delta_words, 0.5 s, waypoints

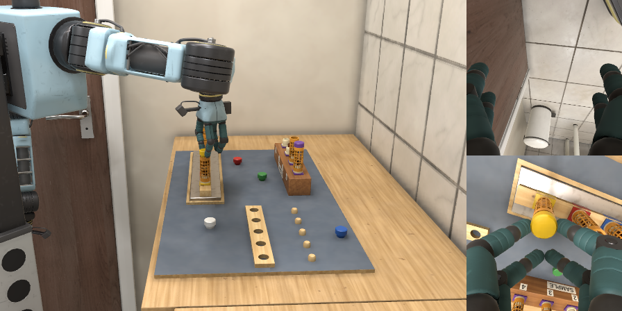R -56 428 1240, 0 100 0, -39 0 92, 22, tips 19 -19 130, 19 19 131, -19 8 127, -19 -8 127. L -712 877 1454, -29 95 11, 7 14 -99, 112, tips 19 66 131, 19 -66 131, -19 -66 131, -19 66 131. Base. Camera 1463, 0 34 94, 100 0 0

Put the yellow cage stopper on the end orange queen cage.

R up 6 tipaway 0 open 13t500492500i500509500m500510501r500489501 L left 1 down 1 away 1 tipaway 0 B500500500
